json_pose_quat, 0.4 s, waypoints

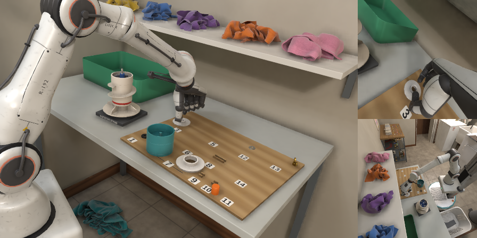R 702 203 32, 3 2 -100, 81 59 4, 19, tips 24 39 155, 24 95 157, 9 62 105, -14 57 93, -30 55 85. Base. Camera 19 -666 572, 54 71 -44, 82 -57 8
{"arm": {"position": [0.702, 0.203, 0.032], "rotation": [0.010, 0.455, 0.890, 0.016], "gripper": 0.019, "thumb": [0.024, 0.039, 0.155], "index": [0.024, 0.095, 0.157], "middle": [0.009, 0.062, 0.105], "ring": [-0.014, 0.057, 0.093], "little": [-0.030, 0.055, 0.085]}, "base": [0.000, 0.000, 0.000]}

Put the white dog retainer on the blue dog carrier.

{"arm": {"position": [0.702, 0.207, 0.016], "gripper": 0.018, "little": [-0.030, 0.055, 0.084]}, "base": [0.001, 0.000, 0.000]}
